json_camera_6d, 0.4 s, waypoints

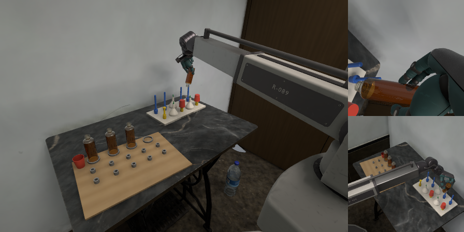R 98 -264 1037, 45 66 60, -45 -42 79, 32, tips 15 23 122, 24 70 123, 7 69 123, -8 29 64, -17 31 56. Base. Camera 499, 1 -88 -48
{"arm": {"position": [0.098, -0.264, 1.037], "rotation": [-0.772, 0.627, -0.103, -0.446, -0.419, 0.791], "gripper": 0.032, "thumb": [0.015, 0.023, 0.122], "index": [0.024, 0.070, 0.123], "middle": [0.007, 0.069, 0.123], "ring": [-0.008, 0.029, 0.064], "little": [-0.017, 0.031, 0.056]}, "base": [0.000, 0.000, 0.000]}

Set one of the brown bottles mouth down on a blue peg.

{"arm": {"position": [0.107, -0.293, 1.073], "rotation": [-0.667, 0.743, 0.055, -0.428, -0.442, 0.789], "gripper": 0.017, "thumb": [0.016, 0.034, 0.119], "index": [0.023, 0.064, 0.122], "middle": [0.006, 0.063, 0.121], "ring": [-0.008, 0.029, 0.063], "little": [-0.016, 0.031, 0.057]}, "base": [0.000, 0.000, 0.000]}
